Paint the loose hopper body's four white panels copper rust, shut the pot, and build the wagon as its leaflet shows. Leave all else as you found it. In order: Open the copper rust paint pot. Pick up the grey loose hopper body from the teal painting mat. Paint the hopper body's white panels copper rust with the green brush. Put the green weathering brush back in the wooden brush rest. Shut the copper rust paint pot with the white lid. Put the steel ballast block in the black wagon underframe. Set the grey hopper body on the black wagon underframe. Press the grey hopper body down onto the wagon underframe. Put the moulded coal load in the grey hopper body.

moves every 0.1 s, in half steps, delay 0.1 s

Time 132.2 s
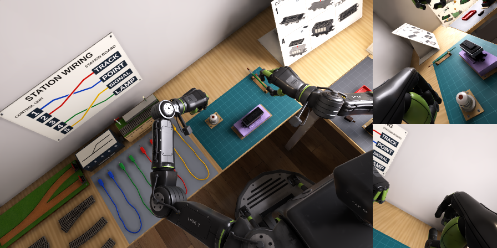C569 R534714359453581535451442565012t517528606i517566608m506543574r490540566l479539559e637725338 L478744354518597514422523441000t521456580i518454624m506457574r490460566l478461560e454703262

R516514500
R504504498496502500500
hold
hold
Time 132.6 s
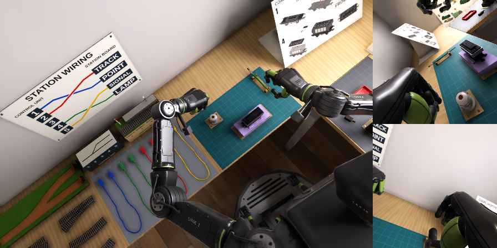C569 R538719360455585528456452576012t517528606i517566608m506543574r490540566l479539559e639725336 L478744354518597514422523441000t521456580i518454624m506457574r490460566l478461560e454703262

hold
Rt500497500i500503499
Rt498486504i498515503
Rt498483508i498518508
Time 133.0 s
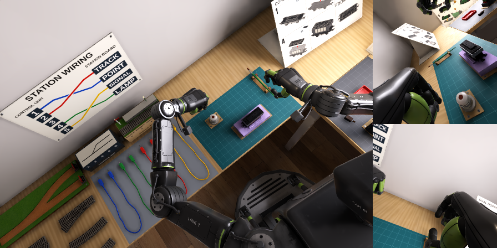C569 R538719360455585528456452576013t517527606i517567608m506543574r490540566l479539559e639725336 L478744354518597514422523441000t521456580i518454624m506457574r490460566l478461560e454703262

Rt497487507
Ri499505504
Rt499497502
hold
